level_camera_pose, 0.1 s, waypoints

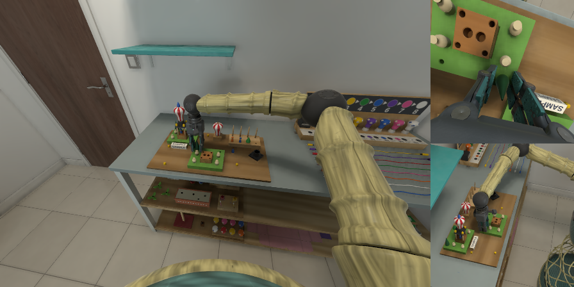R -95 499 603, 1 100 -9, -99 2 14, 32. Camera 555, 0 62 78, 100 0 0
R476625401501600491401502514032

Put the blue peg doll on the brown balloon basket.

R476620401501600492401502514032
